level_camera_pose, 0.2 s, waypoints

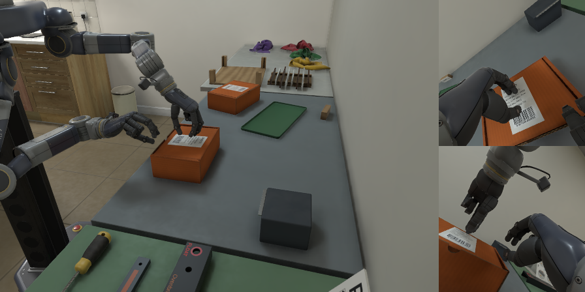R -207 411 810, 83 50 -24, 47 -87 -15, 14, tips 15 32 125, 24 61 125, 6 61 125, -10 41 66, -22 39 59. L -112 427 874, -2 100 -7, -97 0 24, 28, tips 15 -27 125, 24 -66 125, 7 -73 127, -10 -40 66, -21 -39 59. Base. Camera 539, 0 48 88, 100 1 0
R448603452583550476547413485014t500500500i500500500m500500500r500500500l500500500 L472607469498600493403500524028t500500500i500500500m500500500r500500500l500500500 B500500500

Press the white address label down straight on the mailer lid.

R446598443583550476548413485014 L469608470498600493403500524025m500506498
